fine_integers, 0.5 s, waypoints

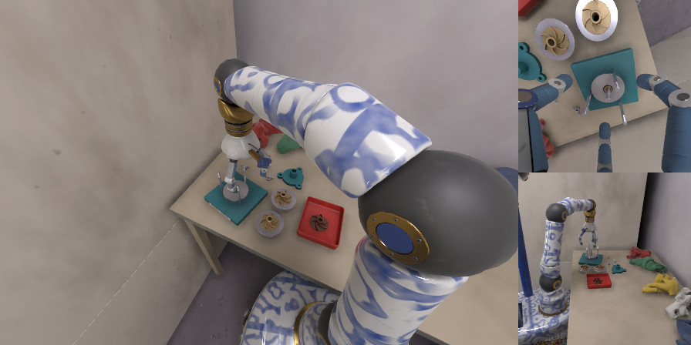R 366 259 162, 1 0 -100, -26 97 0, 92, tips 0 -54 146, 47 27 147, -47 27 147. Base. Camera 19 163 553, 67 10 -73, 15 -99 0
36594,25900,16154,-4050,31063,23,9208,0,-5417,14648,4684,2682,14652,-4657,2729,14663,0,0,0

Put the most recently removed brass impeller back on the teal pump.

31903,19406,13520,-4661,31046,-46,9210,0,-5397,14649,4762,2711,14648,-4619,2734,14656,4,-2,0
